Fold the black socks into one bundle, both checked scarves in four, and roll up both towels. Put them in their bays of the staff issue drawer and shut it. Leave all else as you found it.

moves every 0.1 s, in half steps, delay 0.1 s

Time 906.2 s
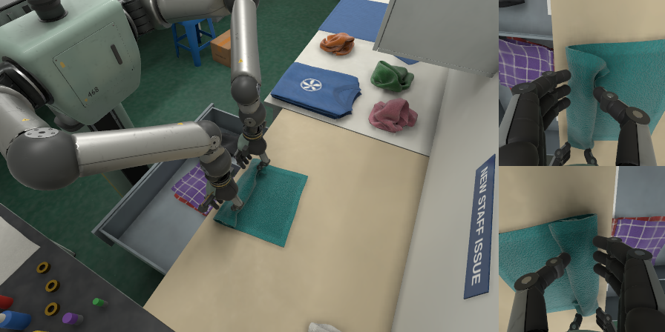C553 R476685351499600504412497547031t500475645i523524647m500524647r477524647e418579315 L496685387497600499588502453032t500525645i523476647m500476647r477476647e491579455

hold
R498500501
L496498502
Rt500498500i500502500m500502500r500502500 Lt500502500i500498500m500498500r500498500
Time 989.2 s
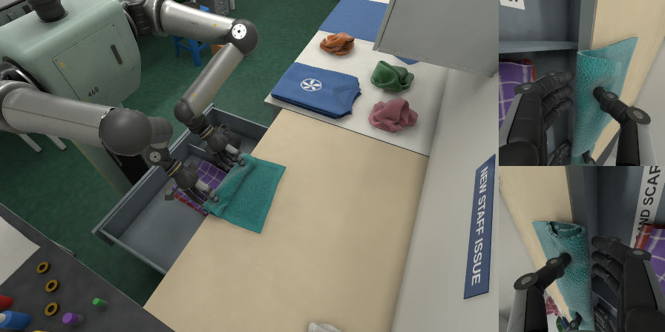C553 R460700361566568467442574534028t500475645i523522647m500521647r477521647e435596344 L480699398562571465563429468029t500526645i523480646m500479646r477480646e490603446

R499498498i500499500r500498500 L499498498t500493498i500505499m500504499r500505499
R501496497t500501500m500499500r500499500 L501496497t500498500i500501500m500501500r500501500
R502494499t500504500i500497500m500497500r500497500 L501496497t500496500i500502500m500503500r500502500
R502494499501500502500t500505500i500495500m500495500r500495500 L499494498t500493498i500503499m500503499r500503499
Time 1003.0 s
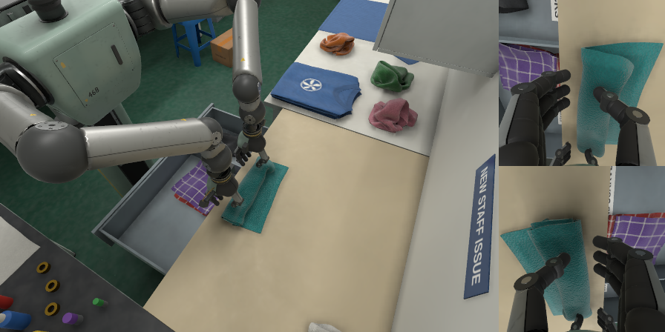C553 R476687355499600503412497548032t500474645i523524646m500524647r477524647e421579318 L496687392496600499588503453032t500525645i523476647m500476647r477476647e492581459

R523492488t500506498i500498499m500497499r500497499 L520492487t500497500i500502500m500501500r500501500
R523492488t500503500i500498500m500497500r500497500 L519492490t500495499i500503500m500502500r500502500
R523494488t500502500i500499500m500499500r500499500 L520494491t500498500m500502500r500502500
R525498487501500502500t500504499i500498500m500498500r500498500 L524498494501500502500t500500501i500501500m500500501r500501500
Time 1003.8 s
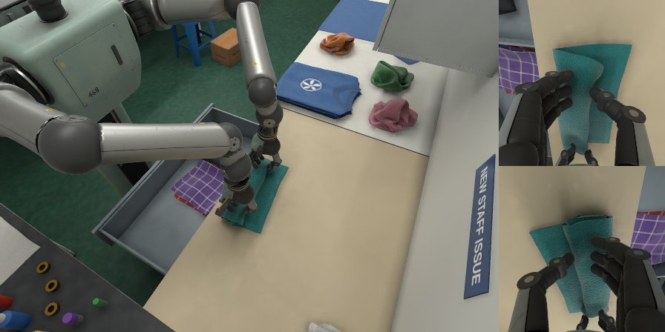C553 R488687349496600505412494547022t500480644i523521646m500520646r477519646e425581324 L507686388493600500588506453023t500520645i523481646m500479647r477480646e491582453

R525506487503500505500t500503500i500496500m500496500r500497500 L530504500503500505500t500495500m500505500
R524508485503500505500m500496500r500497500 L530506500503500505500t500499500i500501500m500501500r500500501
R526506484503500505500t500503500i500496500m500496500r500497500 L532506501506500506500t500496498i500501499m500502499r500501499
R524508485503500505500i500496500 L533506498506500506500t500499500i500501500m500502500r500501500
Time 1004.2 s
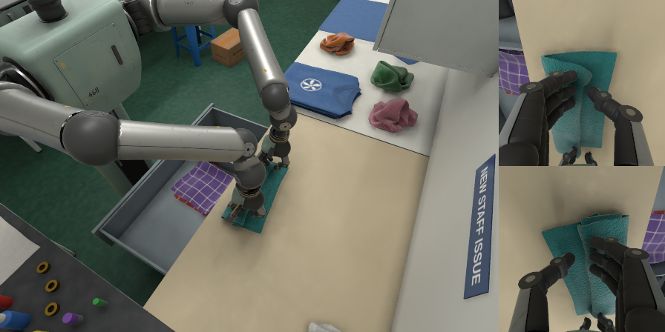C553 R495688345493599507412490547018t500482644i523518646m500517646r477517646e430585331 L514688388489599502588511453015t500516645i523485646m500484647r477484647e490584447

R523508488503500505500t500502500i500499500m500499500 L529506498504500507500r500502500
R512508493502500504500t500500501r500499500 L516506500503500505500t500498500i500501500m500501500r500502500
R503508501501500502500r500501500 L503506501502500504500t500500501m500501500r500501500
R496510500502500504500t500503499i500499500m500499500r500498500 L496510500502500504500t500498500i500503500m500503500r500504500
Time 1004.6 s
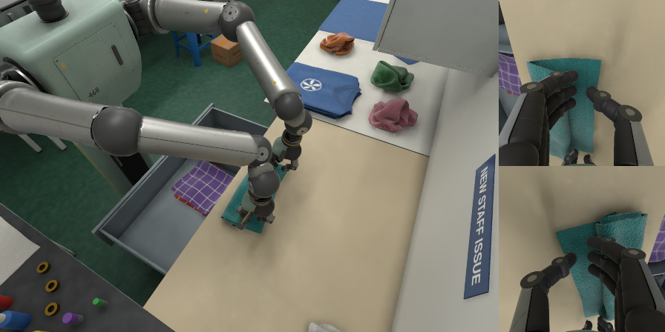C553 R500690343489599509413486546014t500484645i523516646m500515646r477515646e434592342 L521689388484598506587517454012t500515645i523486646m500486647r477485647e487588438

R496510500502500504500t500501500i500500501r500499500 L496510500502500504500t500498499i500501500m500502499r500502499
R497510499501500502500t500502499m500500501r500499500 L498510501t500499500m500501500r500501500
R496510500502500504500t500504499i500499500m500498500r500499500 L498510501502500504500
R494508501t500499500i500499500m500501500r500501500 L499512503t500497499i500501500m500501500r500501500
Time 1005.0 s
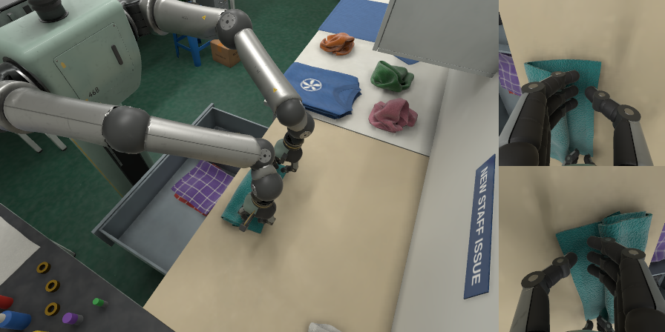C553 R501693343487599511413483546013t500485645i523516647m500515646r477514646e436596346 L521692388481598507586520454008t500513644i523487646m500488646r477488646e485591434

R492504502501500502500t500502499i500497499m500498499r500498499 L496510500502500504500t500499500m500501500r500501500
R492502502t500499501i500498500m500499500r500499500 L496506502i500500501r500501500
R492502502m500499500 L496506500t500497499i500501500m500502500r500502500
R492500502r500500501 L496506502503500501500t500501500i500499500m500499500r500499500
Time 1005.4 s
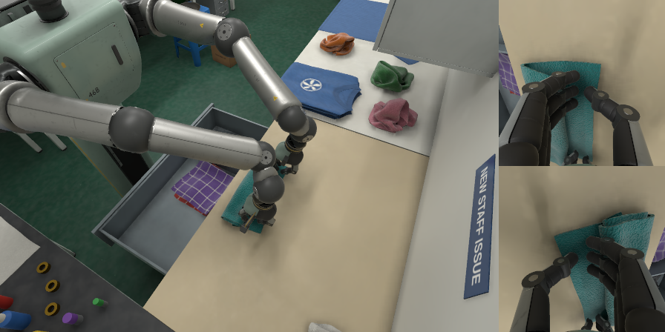C553 R500694343485598512413481546010t500486644i523514646m500514646r477513646e436599349 L521694388478597508586523454006t500512644i523488646m500488646r477488646e483595430

R492500502503502501500 L495504503t500498499i500502499m500501499r500501499
R492500502 L496504500t500495498i500503499m500503499r500503499
R493500504 L497504504t500493498i500504499m500504499
L495502503t500494498r500503499
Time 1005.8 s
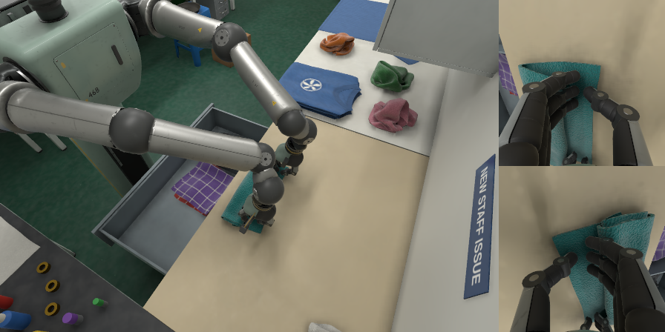C553 R500695343484598513414480546011t500485645i523514647m500514646r477514647e436599348 L521696387478597509586524454004t500510644i523489646m500489646r477489646e482597428

hold
Lt500499500r500501500
Lt500500501m500501500r500500501
Lt500502501r500499501
Li500499501m500500501
R491496500 L493498504t500502501
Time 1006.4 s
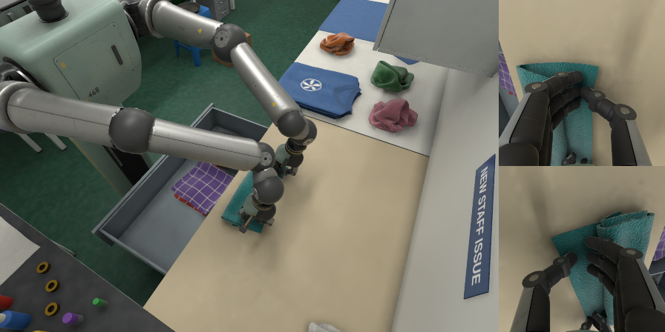C553 R500695344484598513414480546011t500485645i523514647m500514646r477513647e436599348 L521696388478597509586524454000t500507643i523492645m500491646r477492646e482597428

R489496501 L491498505t500502501
Lt500502501
hold
hold
R491504500495500496500t500498500i500502500m500502500r500502500 Lt500502501r500499501
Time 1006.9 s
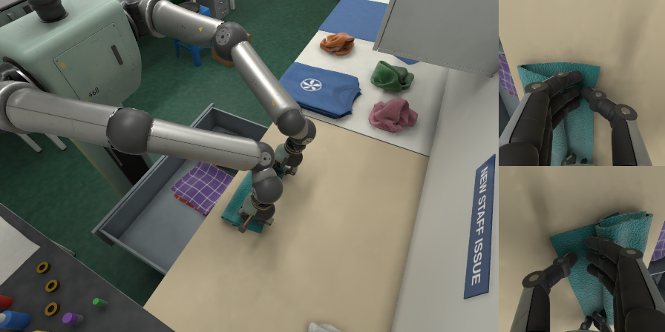C553 R499694344484598513414480546011t500485645i523514647m500514646r477513647e436598347 L521696388478597509586524454000t500508644i523490646m500491647r477491646e483596429

R491504500493498490500i500501500m500501500e492498472 L496500505499500498500t500503501i500499500m500499500r500498501
R492500502493498490500t500496500i500504500m500504500r500504500e494498472 L495500503498500496500t500505501i500497500m500497500r500497501
R492500502494498494500t500498500i500501500m500501500r500501500e492496481 L495500503497500495500t500504501i500498500m500498500r500498500
R495500503497500495500t500496500i500504500m500504500r500503500 L497500504497500495500t500508501i500496500m500495500r500495500
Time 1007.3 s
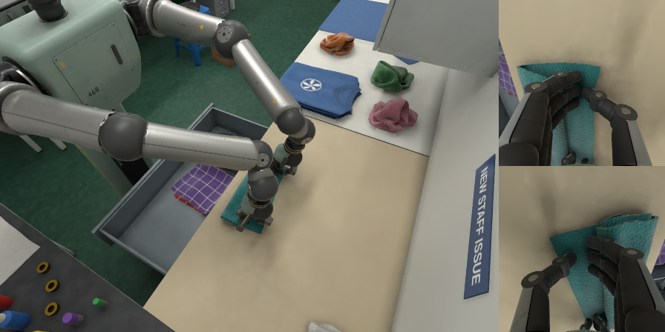C553 R499695344489599509413486546014t500483645i523515647m500515646r477515647e434597342 L521696388479597509586522454001t500509644i523490646m500490647r477490647e483595430

R496498502t500498500i500501500m500501500r500501500 L499498503497500495500t500507502i500499500m500498500r500499500
R494498501499500498500t500495500i500503500m500504500r500504500 L498498501497500495500t500511502i500496500m500496500r500496500
R494498501499500498500t500496500i500501500m500501500r500501500 L498500501497500495500t500509502i500499500m500499500r500499500
R494498501499500498500t500494500i500504500m500504500r500504500 L498500501498500496500t500512501i500495500m500495500r500495500
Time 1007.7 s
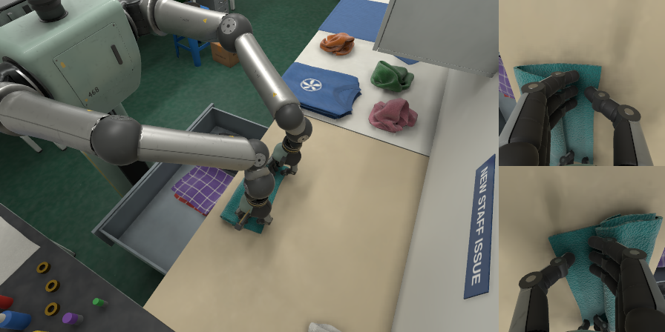C553 R498695344492599507412489546019t500481645i523518647m500518646r477518647e433595338 L521696388483598506587518453009t500513644i523487646m500487647r477487647e486593435

R494498501499500498500t500496500i500502500m500501500r500501500 L498500501498500496500t500509501i500498500m500498500r500498500
R495500498499500498500t500496500i500504500m500503500r500503500 L498500501498500496500t500512501i500495500m500495500r500495500
R495500498499500498500t500499500i500502500 L498500501498500496500i500498500m500498500r500497500
R494500501499500498500t500498500i500503500m500504500r500504500 L500500500498500496500t500512501i500495500m500495500r500495500
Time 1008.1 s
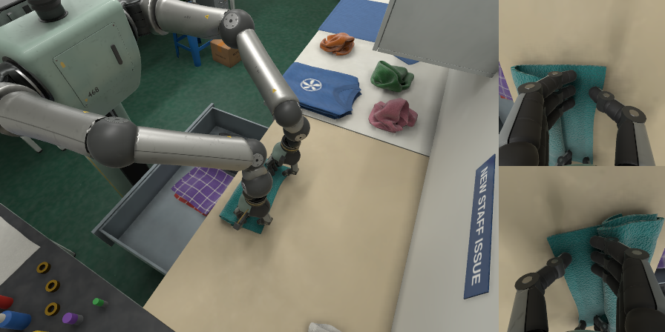C553 R498696344493600506412491547026t500476645i523520647m500520646r477520647e432594336 L521696388486599505587515453019t500520644i523483646m500483647r477483647e487592438

Rm500503500r500502500 Li500497500m500497500r500497500
R494498501499500498500t500496500i500503500m500504500r500503500 L500502500499500498500t500512501i500494500m500494500r500494500
Ri500503500 L500502500499500498500t500512501i500495500m500495500r500494500
R496500500m500503500
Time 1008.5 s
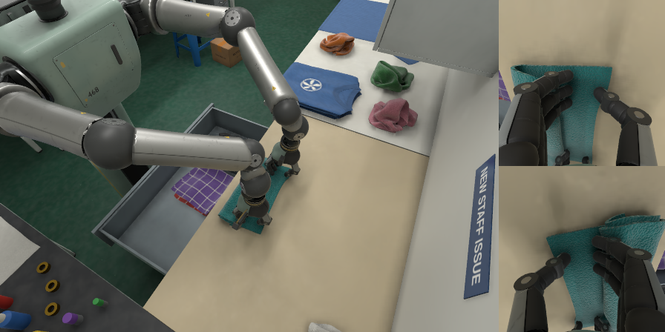C553 R497696344494600506412492547031t500475645i523523647m500524646r477523647e432594334 L521696388488599504587513453030t500526644i523479646m500479647r477479647e488592439

Rt500499500 Lr500496500
R497500499 Lt500506501i500501500m500501500r500499500
Rt500501500 Lt500498500i500503499m500503499r500503499
Lt500496500
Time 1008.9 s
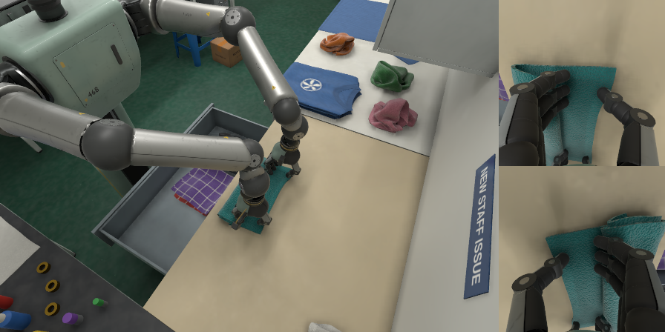C553 R497696344494600506412492547036t500473645i523525647m500526646r477525647e431594334 L521696387488599503587512453037t500531644i523475647m500476647r477474647e488592440

Li500502500r500503500
R497500499m500500501 Lm500501500
R500500500 Lt500498500r500501500
Rm500499500 Lt500498500i500501500m500501500r500501500
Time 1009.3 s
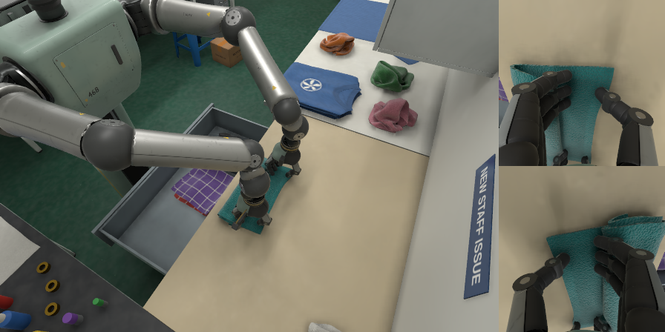C553 R497696344494600506412492547035t500474645i523525647m500526647r477525647e431594334 L522696387489599503587512453032t500528644i523478646m500478646r477478646e488592440

Rt500499501 Lt500499500
hold
Lt500500501
R496500500499500498500t500498501 L495502503499500498500t500501501m500500501
R496502500498500496500 L495502503498500496500
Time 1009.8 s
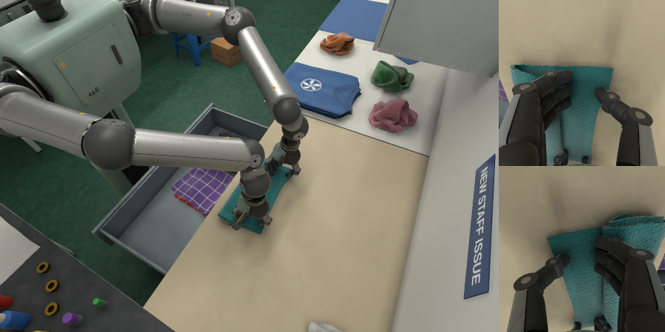C553 R497696344494600506412492547033t500474645i523525647m500525647r477525647e432594334 L522696387489599503587511453031t500527644i523478646m500478646r477478646e488592440

R498504501498500496500m500499500 L495504503497500495500i500499500r500499500
R498504501498500496500t500498500 L496504502496500493500i500498500m500498500r500498500
R498506501498500496500 L496504502496500493500t500500501i500497501m500497500r500497501
R496506502500500496500i500499500 L496504502496500493500m500497500r500497501
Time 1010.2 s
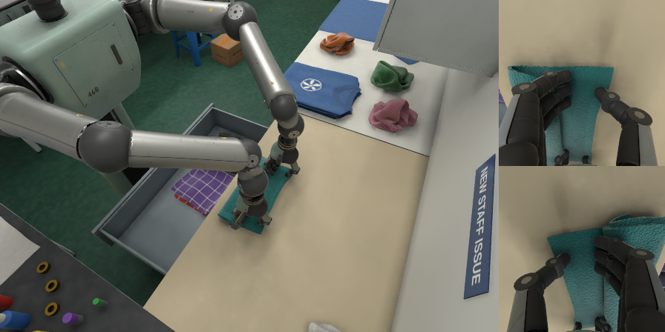C553 R497696344497600504412496547032t500475645i523525647m500525647r477525647e431593332 L521696387494600500588506453032t500527645i523477646m500478647r477478646e489591444

R496506500 L496504502497500495500i500498500
Rt500497501 Lm500498500r500498500
R498506501t500497501r500500499 Li500498500r500498500
Lm500498500r500498500
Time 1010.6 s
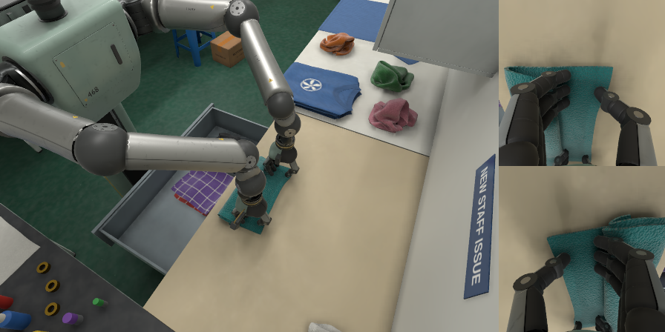C553 R497696344499600504412497547032t500474645i523525647m500525647r477525647e430593330 L521696387497600498588502453033t500527645i523476646m500476646r477475647e490590447

Li500498500
Rt500499500 Lt500498500i500500501m500501500r500501500
R500506500t500504499i500498499m500498499r500498500 L498504501t500495499i500502500m500502500r500503500
R501506497t500510498i500495499m500495499r500495500 L500504500t500490497i500505499m500505499r500505499
Rt500515495i500491498m500491498r500492498 L500502500t500484495i500508498m500508498r500508498
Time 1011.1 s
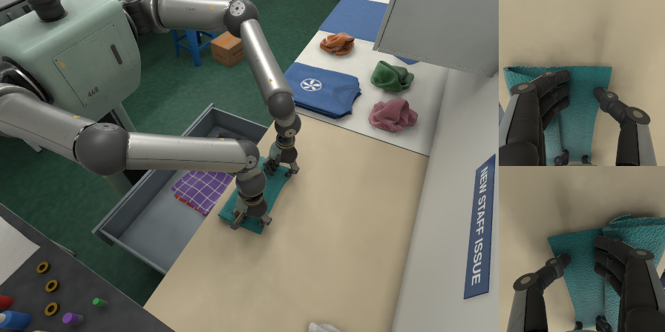C553 R498697344499600504412497547031t500476644i523525646m500524646r477524646e430593331 L522696387497600498588502453031t500525645i523476647m500476646r477476647e490590447

R500504500t500520492i500488497m500488497r500489497 L500502500t500483494i500510498m500510498r500510498
R500504500i500489497m500489497r500490497 L500502500i500508498r500508498
R501502497500500500500t500510496i500492498m500492498 L500500500t500492498i500506499m500506499r500506499
R501500497t500503501i500495500m500496500r500496500 L502500499t500498501m500503500
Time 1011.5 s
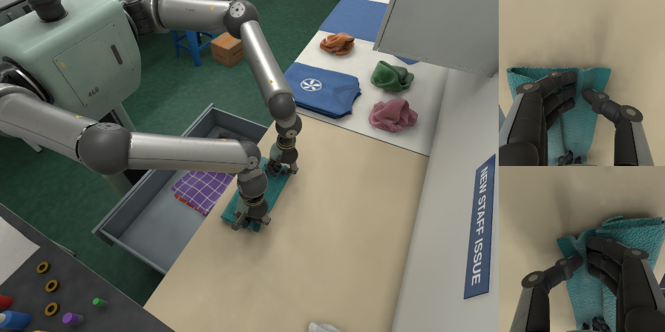C553 R498697344498600504412496547002t500494638i523515644m500514644r477514643e430594331 L522697387496600498588503453006t500509639i523485644m500485645r477485644e490590446

Rt500500502r500498501 L502500499t500501502r500502500
R501500497t500499502r500499501 L502498499503500501500t500503503i500501501r500501501
R501502497500500500500t500499502m500497500 Lm500501500
R502502499t500498502i500498501r500500501 L500500500500500500500t500502502m500501501r500500501
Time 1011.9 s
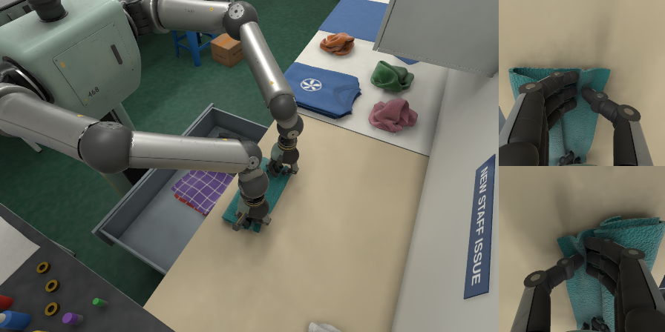C553 R499697343498600504412496547002t500494640i523513644m500513645r477512644e431594332 L523697387496600500588503453005t500509642i523487645m500486645r477487645e490591445

R502502499t500499501r500499500 L502500499t500499500i500502500m500502500r500502500
R501502497t500500501m500497500r500499500 Lt500499500m500502500
R501502497500500500500t500503499i500496499m500496499r500497499 L501500497t500496498i500504499m500504499r500503499
Rr500497500 L502500499501500502500t500496499
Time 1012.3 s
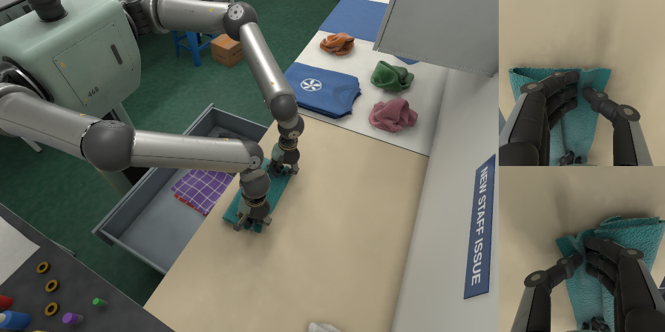C553 R499697343498600504412496547002t500493641i523513646m500513645r477512645e431594334 L523697387496600499588503453005t500510642i523488645m500487645r477488645e489591444

R501502497501500502500t500507497i500493498m500493498r500495499 L502500499t500492497i500505499m500506499r500504499
R501502497 Li500505499m500506498r500504499
R501502497t500512495i500492498m500490497r500494498 L502500499500500500500t500489494i500507498m500509497r500507498
R501502497i500493498r500494498 L502500499501500502500t500490495
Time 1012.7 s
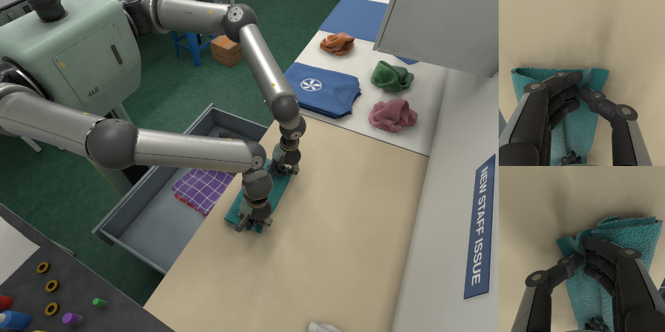C553 R500697342496600505412495547001t500494641i523509644m500512646r477508644e432595336 L524697386495600500588505453000t500506641i523493644m500488646r477492644e489591443

Lt500492496r500504499
Rt500509496 Lt500494498i500501500m500509497r500502500
R497502499500500500500t500508496i500497499m500490497r500498499 Lt500496499m500509498r500501501
Rt500506497i500498500m500491498r500499500 Lt500497500i500499501m500508498r500500501
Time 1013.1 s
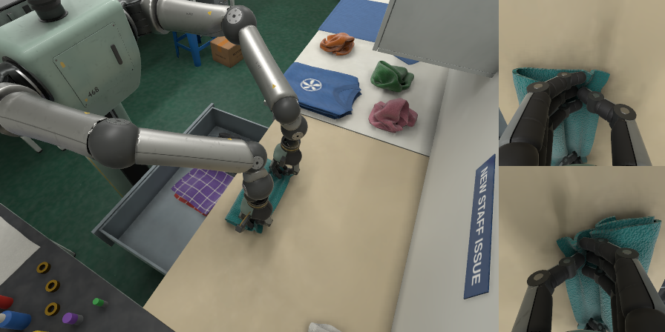C553 R501697342496600505412495547000t500495641i523506644m500513646r477506644e432596336 L524697386494600500588506453000t500503640i523496643m500487646r477495644e489592442

Rt500505498i500499500r500500501 Lt500498500
Rt500508496i500497499m500490497r500498500 Lt500495498i500501500m500510497r500502499
Rt500515492i500493498m500486495r500494498 Lt500487493i500506498m500514495r500506498
Rt500516491i500493497m500485495r500493497 Lt500486492i500507497m500515494r500507497
Ri500493497 Lt500486492
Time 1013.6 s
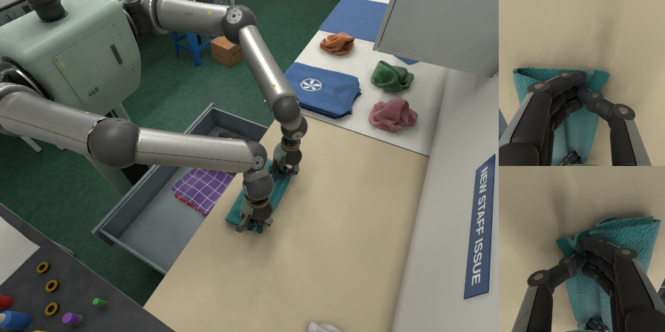C553 R501697342496600505412494547000t500495642i523505644m500513646r477505644e433596337 L524697386494600500588506453000t500502641i523498643m500488647r477497644e489592442

Li500504499m500516494r500506498
Rr500495498
R497504499500500500500m500484494
Lt500489494i500503499m500516494
Lr500504498
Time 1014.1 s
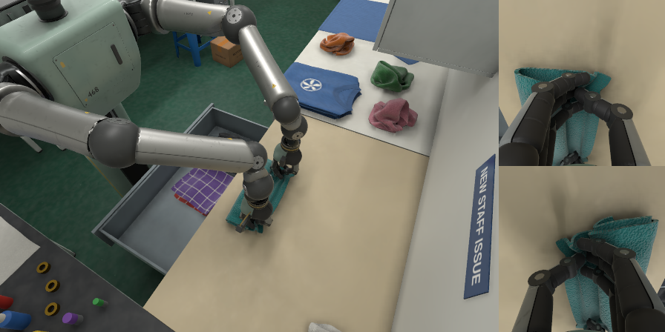C553 R501697342496600505412494547000t500496642i523503643m500513647r477503644e433596337 L524696386494600500588506453000t500499639i523501642m500489647r477500643e489592442

hold
Lm500517493r500504498
L498502501
Lt500488493
R496500500 L498500501499500498500r500504498
R497496499498500496500 L498496501498500496500i500502499
R497494499497500495500 L498492501497500495500
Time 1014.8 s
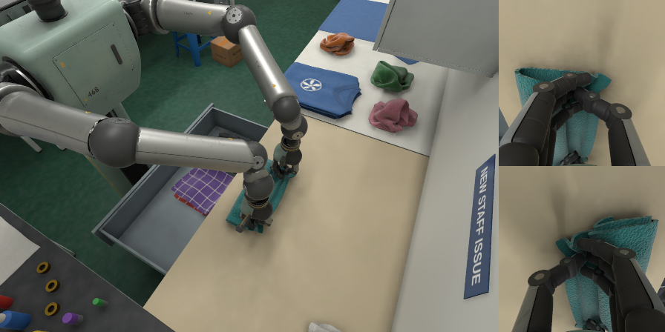C553 R501697342496600505412494547000t500496642i523503643m500513647r477503644e433596337 L524696386494600500588505453000t500498640i523503642m500488648r477500643e489591442

R497490499497500495500 L497490499497500495500r500505498
R496486500497500495500t500516491 L496488502497498495500m500518493
R496486500497500495500 L496488502497498495500
R497488499497500495500r500496498 L498488501497500495500i500501500
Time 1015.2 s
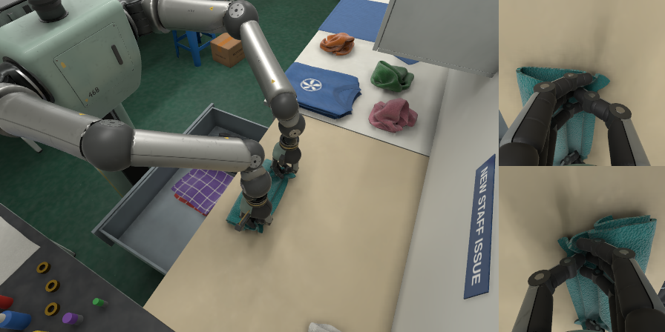C553 R501695342500600503412498547000t500496642i523502643m500513647r477502643e431593333 L524695386498600498588501453000t500498640i523504641m500488648r477502643e490590446

R498488501497500495500i500496499 L498488501497500495500
R498488501496500493500 L498488501499500494500i500501500
R497488499497500495500m500483494 L496488502497500495500
R497490499498500496500r500496498 L498490501498500496500t500488493
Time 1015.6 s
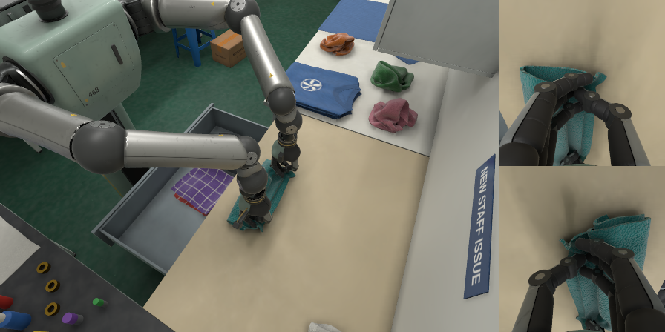C553 R501693342504600501412503547000t500496642i523501643m500513647r477502643e429590330 L524693386502600496588497453000t500498640i523505641m500489648r477502642e490587449

L498496501499500498500
hold
Li500501500m500519492
R496498500 Lt500487492r500504499
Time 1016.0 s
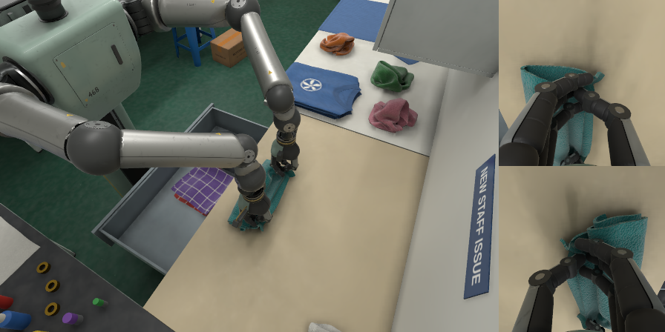C553 R501692342505600500412505547000t500496642i523500643m500513647r477501643e429590329 L525692386503600495588495453000t500498640i523505641m500488648r477502642e491587450

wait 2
Li500501500
hold
L500498500r500504498
Lm500520492
hold
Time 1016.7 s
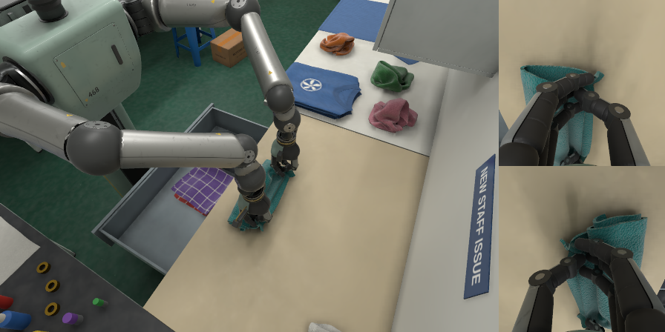C553 R501692342505600500412505547000t500496642i523500643m500513647r477501643e429589328 L525692386503600495588495453000t500498640i523506642m500488648r477502643e491587450

L498498501r500505498
hold
R497496499 L498496501
R499486498498500496500 L500486500498500496500t500486491
R503474496497500495500 L501474497497500495500i500501499
R503468496496500493500 L500466496496500493500
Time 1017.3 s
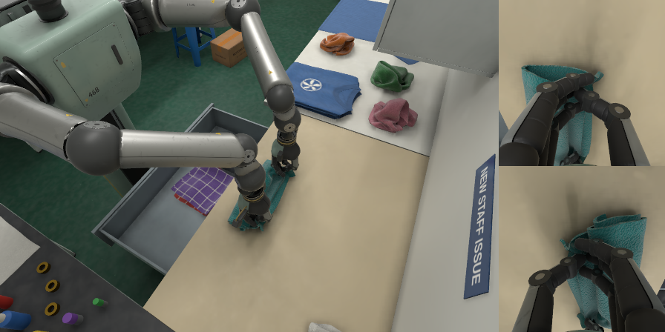C553 R501691342506600499412506547000t500496642i523500643m500513647r477501643e428589328 L525691386504600495588494453000t500498641i523506641m500489649r477503643e491586451

R503468496496502493500 L500466496496500493500
R503468496498502492500t500516491 L501468497496500493500
R504466495498500492500 L503466496496498493500
R503468496496500493500i500497499 L501468497497498495500
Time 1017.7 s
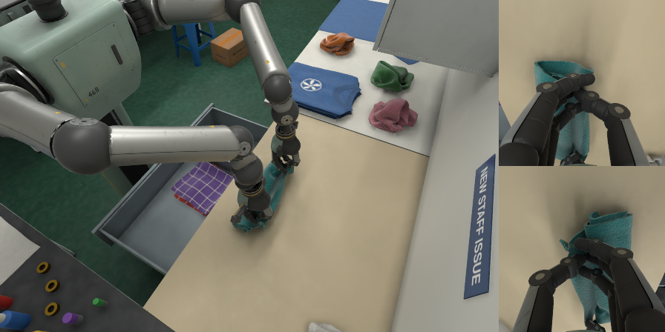C553 R502684341511599497413511547000t500496642i523500643m500513647r477501643e426584325 L526684385509599492588488453000t500498641i523507641m500489649r477504643e491582454

R503468496496500493500t500516490m500482493r500497499 L501466497499500494500
R502466499496500493500 L501466497498500492500r500503498
R502466499496500493500t500515491 L501466497496500493500
R504466498496500493500 L502466499496500493500
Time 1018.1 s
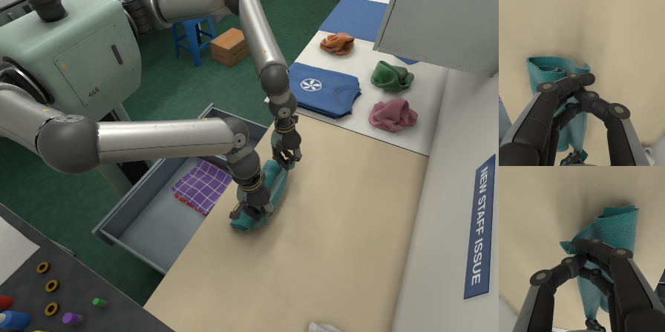C553 R504678340516599494413517547000t500498641i523500643m500514648r477499642e424580323 L527677384514598490587483454000t500497640i523507641m500488649r477506642e491578456

R502466499497500495500 L501468497496500493500m500521491
R501466497496500493500i500497499m500481493 L503468496496500493500t500489493e496480505
R503466496496500493500r500499500 L502466499496500493500
R502466499496500493500t500514492 L502466499496500493500
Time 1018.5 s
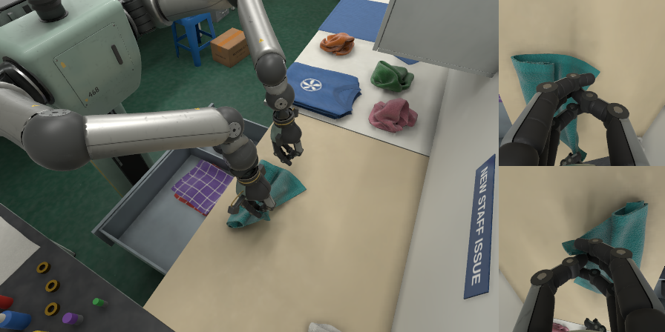C553 R505670340521597492414523546000t500499641i523499643m500515648r477497641e422576321 L528670383519597487586477455000t500495639i523507641m500488649r477507641e490574459

R502464499496500493500i500497499m500480492r500499500 L501466497496500493500t500501501i500494504m500514495r500494503
R501466497496500493500i500497499m500482493r500499500 L502466499496500493500t500502502i500493504m500513495r500493504
R501466497496500493500r500499500 L502464499496500493500t500504503i500493504m500512496r500493504
R502464499496500493500t500511493m500481492r500499500 L502466499496500493500t500506503i500494503m500509497r500494503
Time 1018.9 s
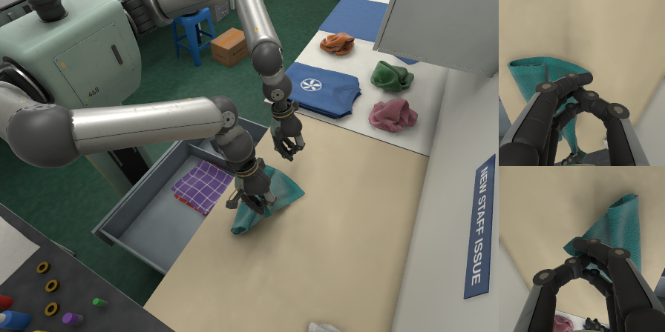C553 R506664339526596489416528546000t500503639i523497642m500512648r477496641e420572320 L529663383524596484585471455000t500497641i523503643m500488649r477503643e490570462

R502470499496500493500r500499500 L501470497497500495500t500508503i500495502m500507497r500495502
Ri500499499 Lt500508502m500506497
Rr500499500 Lt500506502
Lt500502501i500501500m500506498r500500499
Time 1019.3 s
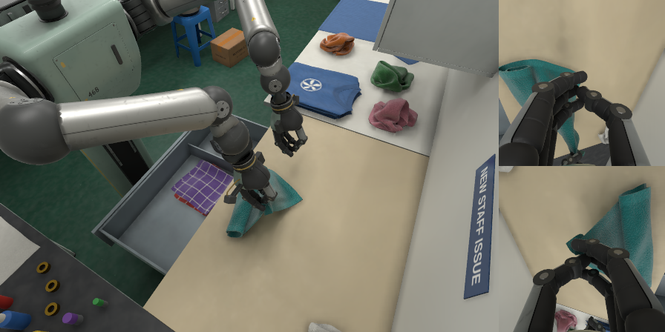C553 R506658339530594487417533545000t500503640i523495642m500512648r477495642e419569319 L529657382528594482584467456000t500503643i523497646m500490649r477497646e489567464

R498498501i500499500 L498498501t500499500i500501500r500501500
Lt500499499m500505498r500501500
hold
Rm500480492
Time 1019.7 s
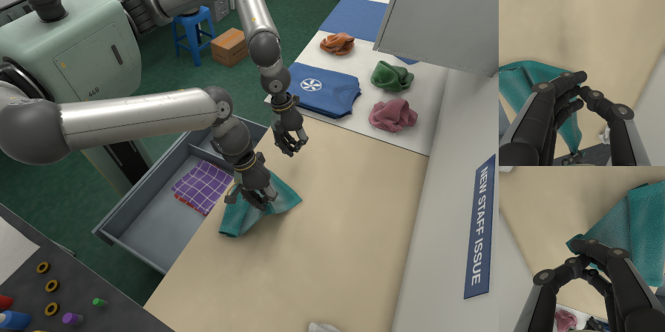C553 R507658339530594487417533545000t500503640i523495641m500512648r477495642e419569320 L529657382528594482584467456000t500505644i523498646m500491649r477497646e489567464

Rt500512493
R497498499
Rr500499500
R499502494499500498500i500499500 Lt500501500i500499500m500503499r500499500
R502510487 L497498499t500506501i500493500m500498499r500493500
R504516482498500496500t500512492m500479491 Lt500512501i500488500m500492499r500488500
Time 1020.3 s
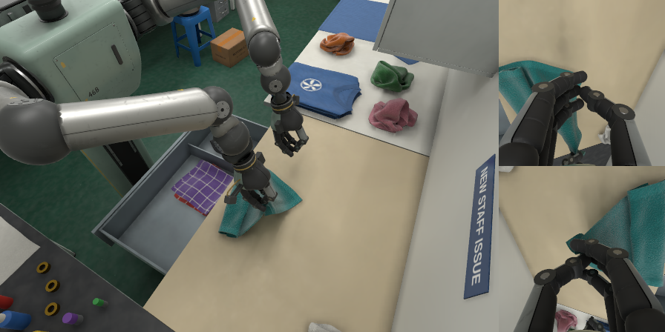C553 R507658338531594487417533545000t500504640i523494641m500513649r477494642e419569319 L529657382528594482584467456000t500505643i523498646m500492648r477498646e489567464

R506518481 Lt500512501i500488500m500491499r500488500
R506518481498500496500 L497498499m500493500r500492501
R506516481497502495500 L497498499m500497500
R504516482497502495500 L497500499501500502500
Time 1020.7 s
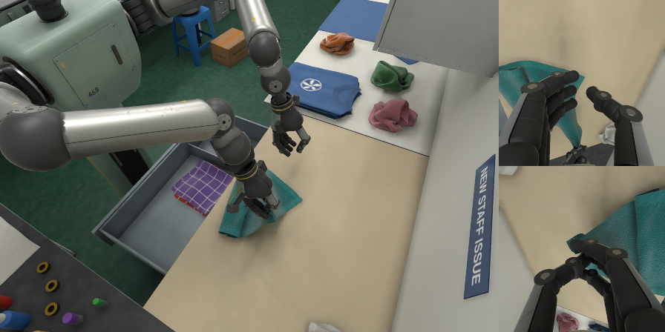C553 R509662334533593486418535544000t500504640i523494641m500513649r477494641e419572318 L529657382528594482584467456015t500516644i523486646m500484647r477486646e489567463

R504516482498500496500
R503518480498500496500 L497500499t500500501
R501518481498500496500 L496500497t500499501m500501500
R502518483498500496500
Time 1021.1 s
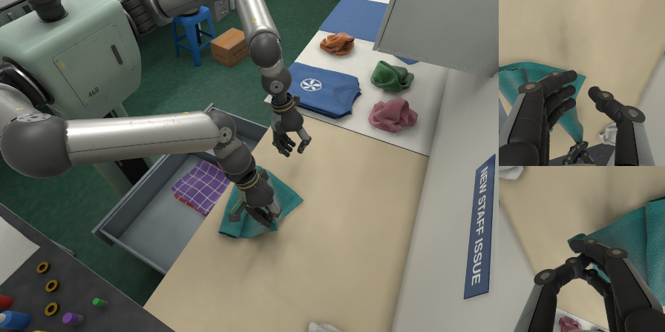C553 R510666330535592484419539544000t500504640i523494641m500513649r477494641e419574317 L530658382527595483584468456017t500518644i523484646m500484647r477485647e489568463

R502516483497500495500 Lt500499500
R502516483 L497498499
R500518484498500496500 L496500497
R500518482498500496500
